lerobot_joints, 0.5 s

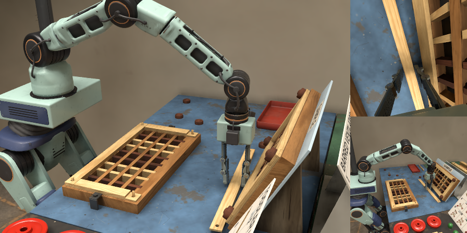R joints 10 62 19 72 -22 49 -81, 641 14 30, 0 0 -100, 100 8 0, 39. Torso joints 356. Base. Camera 941 -994 658, -40 83 -38, 91 42 -3
{"j1.pos": 9.6, "j2.pos": 61.6, "j3.pos": 18.6, "j4.pos": 72.2, "j5.pos": -21.5, "j6.pos": 49.4, "j7.pos": -80.7, "grip.pos": 28, "t1.pos": 356.3, "forward.pos": 0.0, "left.pos": 0.0, "turn_left.pos": 0.0}

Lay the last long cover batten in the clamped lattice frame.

{"j1.pos": 9.4, "j2.pos": 62.2, "j3.pos": 18.5, "j4.pos": 72.5, "j5.pos": -21.7, "j6.pos": 48.6, "j7.pos": -80.5, "grip.pos": 28, "t1.pos": 356.3, "forward.pos": -0.1, "left.pos": 0.3, "turn_left.pos": 0.0}
